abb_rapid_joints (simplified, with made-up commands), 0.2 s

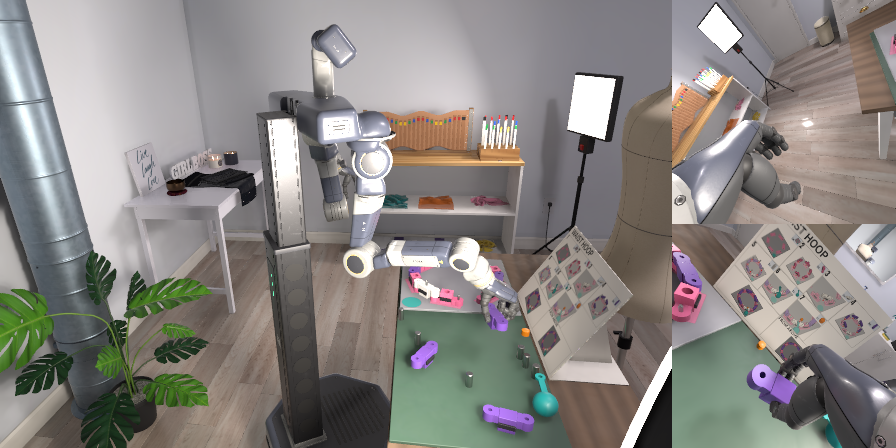R joints 20 -2 32 102 23 -71 -39, 353 -432 121, -1 0 -100, 97 -25 -1, 31, tips 15 22 124, 23 68 125, 6 69 125, -10 42 57, -22 41 52. L joints 33 13 39 109 26 -103 -59, 303 471 212, 0 0 -100, -100 -8 0, 49, tips 15 -15 124, 21 -79 125, 4 -79 125, -12 -79 122, -28 -81 109. Torso joints 692. Base. Camera -400 -1278 849, 31 87 -38, 94 -35 -4
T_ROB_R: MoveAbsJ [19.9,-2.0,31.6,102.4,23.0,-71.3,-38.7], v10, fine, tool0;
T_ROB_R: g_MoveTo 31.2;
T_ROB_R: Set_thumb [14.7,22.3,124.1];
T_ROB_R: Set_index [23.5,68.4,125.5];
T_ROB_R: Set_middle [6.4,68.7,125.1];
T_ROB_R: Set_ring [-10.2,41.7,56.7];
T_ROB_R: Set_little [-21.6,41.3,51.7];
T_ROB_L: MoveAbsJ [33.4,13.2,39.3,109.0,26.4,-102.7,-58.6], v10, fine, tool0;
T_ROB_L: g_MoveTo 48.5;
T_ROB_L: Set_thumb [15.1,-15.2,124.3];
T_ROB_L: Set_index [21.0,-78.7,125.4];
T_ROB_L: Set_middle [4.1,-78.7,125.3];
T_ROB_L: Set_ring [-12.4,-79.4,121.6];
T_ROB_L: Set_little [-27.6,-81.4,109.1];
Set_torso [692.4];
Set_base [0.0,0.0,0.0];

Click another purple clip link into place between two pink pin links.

T_ROB_R: MoveAbsJ [13.9,-3.8,24.8,103.9,19.3,-68.3,-29.8], v400, fine, tool0;
T_ROB_R: g_MoveTo 16.6;
T_ROB_R: Set_thumb [17.7,48.5,116.1];
T_ROB_R: Set_index [21.8,53.7,121.5];
T_ROB_R: Set_middle [5.5,56.2,120.0];
T_ROB_R: Set_ring [-10.4,41.9,56.5];
T_ROB_R: Set_little [-21.4,41.8,51.2];
T_ROB_L: g_MoveTo 48.8;
T_ROB_L: Set_thumb [15.3,-14.7,124.1];
T_ROB_L: Set_index [21.0,-79.0,125.5];
T_ROB_L: Set_middle [4.1,-78.2,125.4];
T_ROB_L: Set_ring [-12.5,-79.2,121.6];
T_ROB_L: Set_little [-27.5,-81.3,109.1];
